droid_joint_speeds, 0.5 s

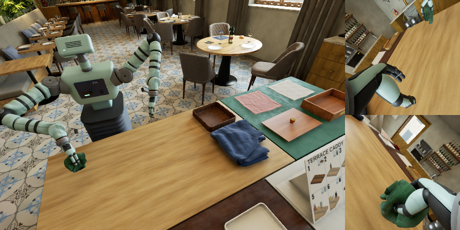R joints 78 58 -82 114 48 -59 90, 530 -97 116, 18 8 -98, 90 39 20, 16, tips 13 25 104, 18 53 105, 4 55 105. L joints 27 137 -50 143 72 -10 45, 325 361 181, 0 0 -100, -96 29 0, 48, tips 12 -9 105, 18 -70 105, 4 -70 105. Torso joints 243. Base. Camera 1218 313 853, -77 16 -62, 25 97 -6

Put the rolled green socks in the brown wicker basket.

[0.15, 0.00, 0.05, 0.22, 0.24, -0.31, 0.17, 1.00, 0.000, 0.007, 0.000, 0.000, -0.007, -0.001, 0.000, -0.004, 0.000, 0.00, 0.00, 0.00, 0.00, 0.00, 0.00, 0.00, 0.40, 0.000, 0.000, 0.000, 0.000, 0.000, 0.000, 0.000, 0.000, 0.000, 0.000, 0.000, 0.000, 0.000]
